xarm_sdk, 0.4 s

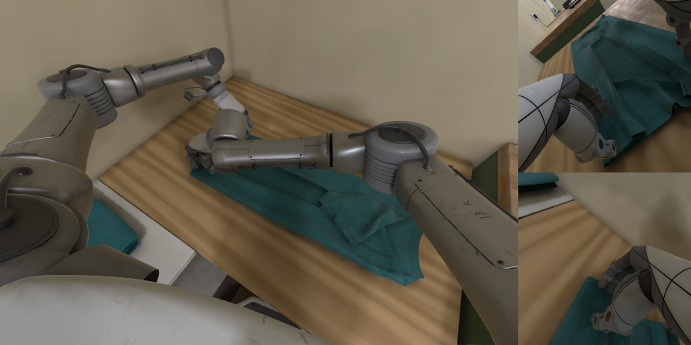R 479 345 33, 0 3 -100, 19 98 3, 42, tips 14 22 134, 25 79 135, 7 80 135, -11 81 132. L 651 314 33, 0 -3 -100, 20 98 -3, 41, tips 14 -22 134, 25 -80 135, 7 -80 135, -11 -80 131. Base. Head 20 53. Camera 126 29 589, 56 21 -80, 35 -94 0
right.set_servo_cartesian([478.6, 345.1, 33.2, 178.4, -0.1, 168.8])
right.set_gripper_position(342)
right.move_thumb(13.8, 21.7, 134.1)
right.move_index(24.9, 79.3, 135.3)
right.move_middle(6.5, 80.0, 135.1)
right.move_ring(-11.2, 80.7, 131.7)
left.set_servo_cartesian([650.5, 314.0, 32.8, -178.4, 0.1, 168.5])
left.set_gripper_position(339)
left.move_thumb(14.0, -22.3, 133.8)
left.move_index(25.1, -80.0, 135.2)
left.move_middle(6.5, -79.6, 135.4)
left.move_ring(-11.0, -80.1, 131.2)
base.move(0.0, 0.0, 0.0)
head.move(20.2, 52.7)

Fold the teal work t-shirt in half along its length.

right.set_servo_cartesian([478.5, 346.9, 18.7, 178.4, -0.1, 168.7])
right.set_gripper_position(345)
right.move_thumb(13.6, 21.4, 134.5)
right.move_index(24.9, 79.5, 135.4)
right.move_middle(6.5, 80.2, 135.2)
right.move_ring(-11.2, 81.3, 131.7)
left.set_servo_cartesian([651.3, 314.0, 18.2, -178.5, 0.1, 168.6])
left.move_thumb(14.3, -22.8, 133.8)
left.move_middle(6.5, -79.9, 135.4)
left.move_ring(-11.0, -79.3, 131.1)
head.move(20.4, 52.7)
